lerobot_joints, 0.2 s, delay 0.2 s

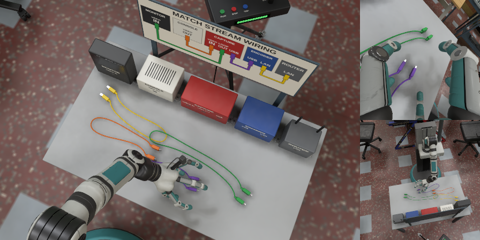R joints 0 33 117 105 -50 68, 560 -189 75, 14 -74 -65, -97 2 -24, 132, tips 0 -75 147, 70 -23 147, 43 59 147, -43 59 147, -70 -23 147. Torso joints 664. Base. Camera 388 -238 1403, 27 13 -95, 43 -91 0
{"j1.pos": 0.4, "j2.pos": 32.6, "j3.pos": 116.7, "j4.pos": 105.4, "j5.pos": -50.4, "j6.pos": 68.0, "grip.pos": 83, "thumb_x.pos": 0.0, "thumb_y.pos": -74.6, "thumb_z.pos": 147.0, "index_x.pos": 70.0, "index_y.pos": -22.9, "index_z.pos": 147.0, "middle_x.pos": 43.3, "middle_y.pos": 59.4, "middle_z.pos": 147.0, "ring_x.pos": -43.3, "ring_y.pos": 59.4, "ring_z.pos": 147.0, "little_x.pos": -70.0, "little_y.pos": -22.9, "little_z.pos": 147.0, "t1.pos": 664.0, "forward.pos": 0.0, "left.pos": 0.0, "turn_left.pos": 0.0}

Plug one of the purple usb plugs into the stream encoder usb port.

{"j1.pos": 0.8, "j2.pos": 34.3, "j3.pos": 116.3, "j4.pos": 104.0, "j5.pos": -49.8, "j6.pos": 69.6, "grip.pos": 66, "thumb_x.pos": 0.0, "thumb_y.pos": -64.7, "thumb_z.pos": 147.0, "index_x.pos": 53.9, "index_y.pos": -16.9, "index_z.pos": 147.0, "middle_x.pos": 32.7, "middle_y.pos": 45.2, "middle_z.pos": 147.0, "ring_x.pos": -32.6, "ring_y.pos": 45.1, "ring_z.pos": 147.0, "little_x.pos": -53.9, "little_y.pos": -17.0, "little_z.pos": 147.0, "t1.pos": 664.0, "forward.pos": 0.0, "left.pos": 0.0, "turn_left.pos": 0.0}
